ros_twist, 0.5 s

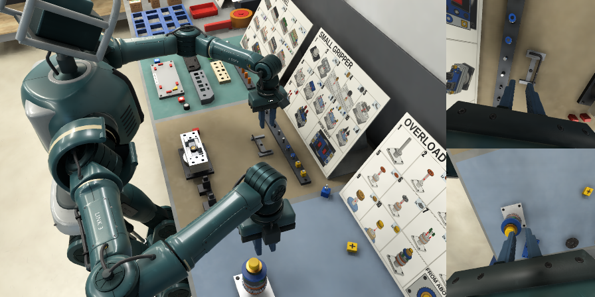R 361 -432 175, 0 0 -100, 100 1 0, 20. L 540 61 79, -2 0 -100, -100 -2 2, 22. Base. Camera 200 -889 938, 14 71 -69, 96 -26 -7

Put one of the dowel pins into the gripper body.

right_twist: {linear: {x: 0.000, y: 0.000, z: 0.000}, angular: {x: 0.00, y: 0.00, z: 0.00}}
right_gripper: {position: 0.020}
left_twist: {linear: {x: 0.066, y: 0.009, z: -0.026}, angular: {x: 0.00, y: 0.00, z: 0.00}}
left_gripper: {position: 0.022}
cmd_vel: {linear: {x: 0.000, y: 0.000}, angular: {z: 0.000}}
